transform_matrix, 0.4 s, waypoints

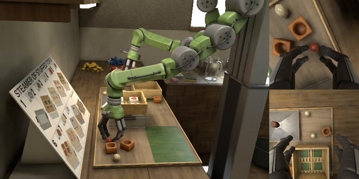R 514 -318 943, 29 0 -96, 0 -100 0, 119, tips 18 -67 147, 18 67 147, -18 67 147, -18 -67 147. L 623 276 816, 7 13 -99, 87 -49 0, 31, tips 19 23 147, 18 -23 146, -18 -24 147, -18 25 147. Base. Camera 643 1201 1369, -11 -93 -34, -99 11 4
right matrix: 0.956 -0.001 0.295 0.514 -0.002 -1.000 0.004 -0.318 0.295 -0.004 -0.956 0.943; gripper: 0.119; thumb: 0.018 -0.067 0.147; index: 0.018 0.067 0.147; middle: -0.018 0.067 0.147; ring: -0.018 -0.067 0.147
left matrix: 0.483 0.873 0.071 0.623 0.864 -0.488 0.128 0.276 0.146 0.000 -0.989 0.816; gripper: 0.031; thumb: 0.019 0.023 0.147; index: 0.018 -0.023 0.146; middle: -0.018 -0.024 0.147; ring: -0.018 0.025 0.147
base: 0.000 0.000 0.000

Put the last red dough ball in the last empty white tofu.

right matrix: 0.956 -0.001 0.294 0.514 -0.002 -1.000 0.003 -0.318 0.294 -0.003 -0.956 0.943; gripper: 0.118; thumb: 0.018 -0.066 0.147
left matrix: 0.483 0.873 0.071 0.624 0.863 -0.488 0.128 0.276 0.147 0.000 -0.989 0.816; gripper: 0.005; thumb: 0.018 0.012 0.147; index: 0.018 -0.012 0.147
